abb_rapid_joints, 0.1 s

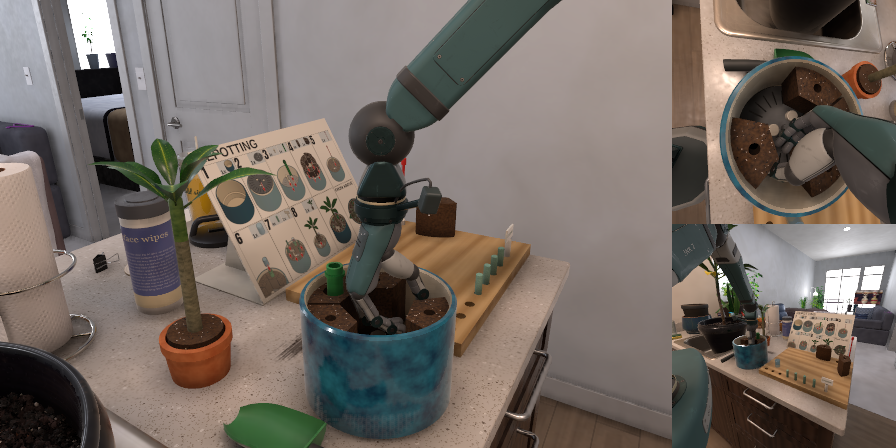R joints -54 46 90 44 -16, 355 412 1017, -21 -57 -80, 28 75 -60, 26, tips 15 27 124, 24 67 125, 7 67 126. Torso joints 790. Base. Camera -84 759 1358, 82 -45 -36, -49 -87 -3
MoveAbsJ [-53.9,46.0,90.0,43.9,-16.0], vmax, fine, tool0;
g_MoveTo 25.8;
Set_thumb [14.7,26.5,124.4];
Set_index [23.7,67.4,125.4];
Set_middle [6.8,67.2,125.6];
Set_torso [789.5];
Set_base [0.0,0.0,0.0];

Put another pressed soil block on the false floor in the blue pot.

MoveAbsJ [-53.9,45.6,90.9,43.5,-7.8], vmax, fine, tool0;
Set_thumb [15.2,26.7,124.4];
Set_index [24.0,67.7,125.4];
Set_middle [6.8,67.4,125.7];
